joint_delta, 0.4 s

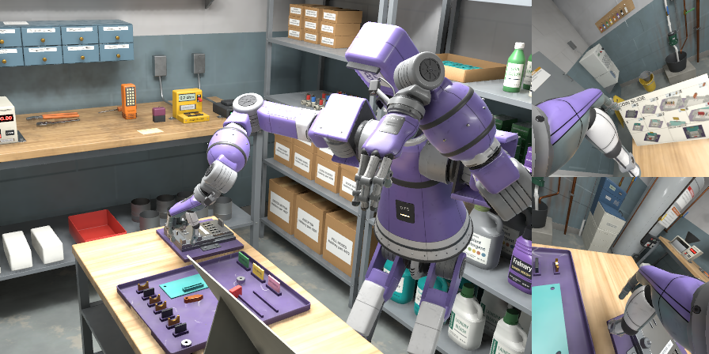R joints 69 96 -65 119 44 -76 108, 374 -509 84, -1 0 -100, 34 -94 0, 27, tips 15 17 124, 16 76 126, 6 44 75, -10 40 66. L joints 125 25 -47 85 58 -114 43, 568 123 454, 0 0 -100, -100 0 0, 96, tips 15 12 123, 21 -106 124, 4 -106 125, -13 -107 122. Torso joints 418. Base. Camera 1483 504 834, -78 -52 -35, -57 82 4

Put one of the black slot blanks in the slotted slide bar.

R524364554352495631176497t500501500i499499500m500500499r500500501 L500500500499500500500500 B500500500
